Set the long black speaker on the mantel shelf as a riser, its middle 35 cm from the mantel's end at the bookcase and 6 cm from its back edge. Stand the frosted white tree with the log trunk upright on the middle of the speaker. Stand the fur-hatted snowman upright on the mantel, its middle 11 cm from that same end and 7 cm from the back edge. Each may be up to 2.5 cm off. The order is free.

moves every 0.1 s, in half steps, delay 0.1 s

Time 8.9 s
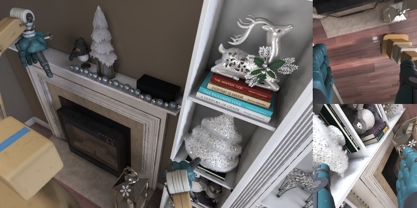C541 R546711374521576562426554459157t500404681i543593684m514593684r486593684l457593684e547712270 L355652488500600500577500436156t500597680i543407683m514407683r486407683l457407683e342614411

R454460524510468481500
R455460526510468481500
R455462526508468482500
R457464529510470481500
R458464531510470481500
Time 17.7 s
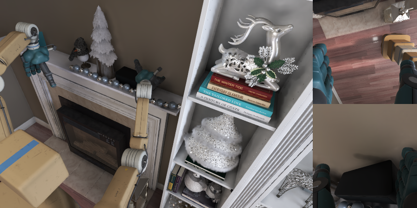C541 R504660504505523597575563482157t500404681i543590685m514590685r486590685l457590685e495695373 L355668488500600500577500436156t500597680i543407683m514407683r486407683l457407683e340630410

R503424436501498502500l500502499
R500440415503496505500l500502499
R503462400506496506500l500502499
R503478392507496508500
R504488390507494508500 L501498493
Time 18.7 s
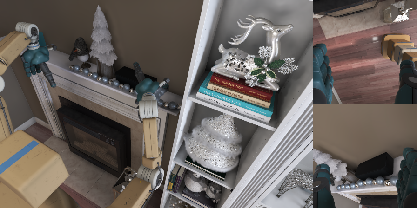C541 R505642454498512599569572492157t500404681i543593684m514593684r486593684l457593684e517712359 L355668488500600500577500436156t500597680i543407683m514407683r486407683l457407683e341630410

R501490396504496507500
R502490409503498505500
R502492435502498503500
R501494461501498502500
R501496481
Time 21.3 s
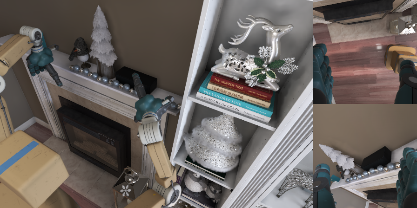C541 R505640430495508600565576497157t500404681i543593684m514593684r486593684l457593684e530712347 L357674500500599516583509445156t500597680i543407683m514407683r486407683l457407683e340631411

L514518549524486493500
R502496495 L519516554526488492500
L523516556529488490500
L527514556530488488500
L530510557531488485500
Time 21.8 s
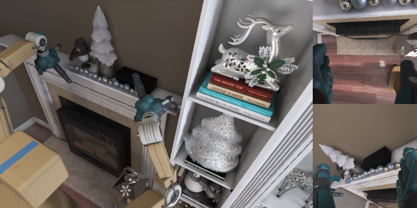C541 R506640430495508600565576497157t500404681i543593684m514593684r486593684l457593684e531712347 L362679517503593538590514458156t500597680i543407683m514407683r486407683l457407683e338632412

L536508555533488481500
L542504554534490479500
L549500550535492476500
L553496546533494472500
L560492537532496468500
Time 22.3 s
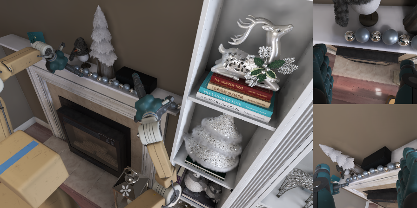C541 R505640430495508600565576497157t500404681i543593684m514593684r486593684l457593684e531711347 L374681534514576563595507470156t500597680i543407683m514407683r486407683l457407683e336634413

L565486530533498465500
L569480521531502462500
L573476512530506460500
L570472502532512463500
L562466495537520477500
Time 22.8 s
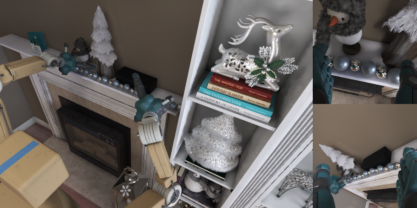C541 R506640429495508600565576497157t500404681i543593684m514593684r486593684l457593684e531711347 L393677543536548580593484468156t500597680i543407683m514407683r486407683l457407683e333637414

L547466490542526497500
L529474486544528517500
L518480483544526528500
L511482482540524530500
L507482484538524522500
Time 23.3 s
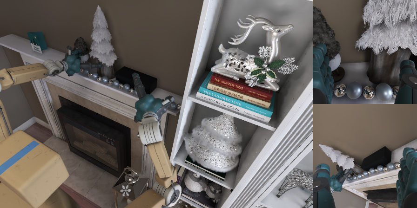C541 R505640430495508600565576497157t500404681i543593684m514593684r486593684l457593684e531711347 L403669544553521582583509445156t500597680i543407683m514407683r486407683l457407683e329642416

L501478490532526505500
L492478493520526486500
L479476496509526474500
L472478491502524471500
L469482481498524471500
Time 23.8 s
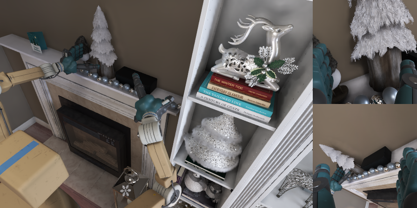C541 R505640430495508600565576497157t500404681i543593684m514593684r486593684l457593684e531711347 L402664543571501570569517430156t500597680i543407683m514407683r486407683l457407683e326648419

L468486472495526475500
L468490468493526479500
L468496463490526483500
L469502458489526488500
L470504455488526491500
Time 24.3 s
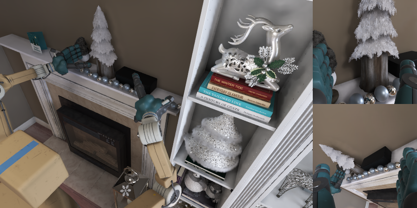C541 R505640429495508600565576497157t500404681i543593684m514593684r486593684l457593684e531711347 L394663537585489551551499414156t500597680i543407683m514407683r486407683l457407683e324653422

L469506453486524492500
L471508452485522494500
L472508454486522496500
L474508455487520498500
L478508457487518501500
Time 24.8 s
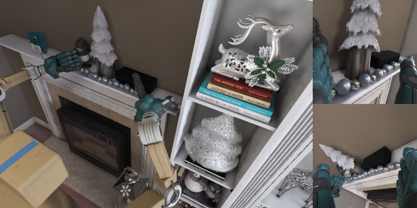C541 R505640429495508600565576497157t500404681i543593684m514593684r486593684l457593684e531711347 L386668528594490533531484406156t500597680i543407683m514407683r486407683l457407683e323657423

L479508459487516501500
L483504461491514500500
L486502467494510501500
L488502470494508501500
L491500475494506501500
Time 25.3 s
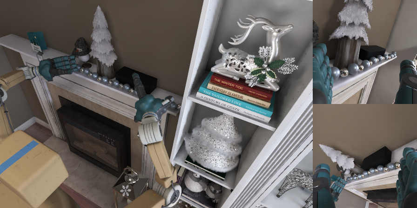C541 R505640430495508600565576497157t500404681i543593684m514593684r486593684l457593684e531712347 L381671520598494521519474405156t500597680i543407683m514407683r486407683l457407683e323658424

L495498480
L500494484
hold
L499494487500500500500
hold
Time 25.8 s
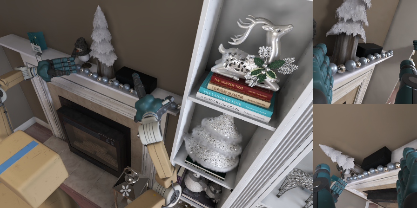C541 R506640430495508600565576497157t500404681i543593684m514593684r486593684l457593684e531712347 L380672519598495519517472406156t500597680i543407683m514407683r486407683l457407683e322659424

hold
L502492487
hold
L498494485
L497494483
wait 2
